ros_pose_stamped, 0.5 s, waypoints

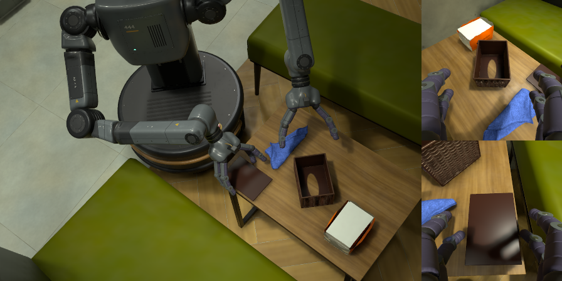R 555 275 514, 42 42 -81, 70 -72 -1, 146, tips 22 -85 176, 22 80 176, -22 67 177, -22 -66 177. L 508 505 628, 70 3 -71, 3 -100 -1, 151, tips 22 88 176, 22 -88 176, -22 -88 176, -22 88 176. Camera 1348 350 2077, -52 -10 -85, 5 99 -15
right_pose: {position: {x: 0.5546, y: 0.2753, z: 0.5139}, orientation: {x: -0.882, y: -0.354, z: -0.286, w: 0.122}}
right_gripper: {position: 0.1456}
right_thumb: {thumb_x: 0.0221, thumb_y: -0.0850, thumb_z: 0.1759}
right_index: {index_x: 0.0221, index_y: 0.0798, index_z: 0.1765}
right_middle: {middle_x: -0.0221, middle_y: 0.0670, middle_z: 0.1768}
right_ring: {ring_x: -0.0221, ring_y: -0.0655, ring_z: 0.1766}
left_pose: {position: {x: 0.5078, y: 0.5049, z: 0.6276}, orientation: {x: -0.926, y: -0.011, z: -0.378, w: 0.009}}
left_gripper: {position: 0.1513}
left_thumb: {thumb_x: 0.0223, thumb_y: 0.0881, thumb_z: 0.1761}
left_index: {index_x: 0.0221, index_y: -0.0878, index_z: 0.1756}
left_middle: {middle_x: -0.0221, middle_y: -0.0879, middle_z: 0.1759}
left_ring: {ring_x: -0.0221, ring_y: 0.0877, ring_z: 0.1758}

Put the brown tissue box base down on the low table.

right_pose: {position: {x: 0.5440, y: 0.2660, z: 0.5639}, orientation: {x: -0.882, y: -0.355, z: -0.286, w: 0.121}}
right_gripper: {position: 0.1513}
right_thumb: {thumb_x: 0.0221, thumb_y: -0.0871, thumb_z: 0.1751}
right_index: {index_x: 0.0221, index_y: 0.0868, index_z: 0.1765}
right_middle: {middle_x: -0.0221, middle_y: 0.0881, middle_z: 0.1756}
right_ring: {ring_x: -0.0221, ring_y: -0.0890, ring_z: 0.1762}
left_pose: {position: {x: 0.5077, y: 0.5049, z: 0.6267}, orientation: {x: -0.926, y: -0.007, z: -0.377, w: 0.014}}
left_thumb: {thumb_x: 0.0223, thumb_y: 0.0879, thumb_z: 0.1761}
left_index: {index_x: 0.0221, index_y: -0.0873, index_z: 0.1755}
left_middle: {middle_x: -0.0221, middle_y: -0.0875, middle_z: 0.1752}
left_ring: {ring_x: -0.0221, ring_y: 0.0873, ring_z: 0.1757}
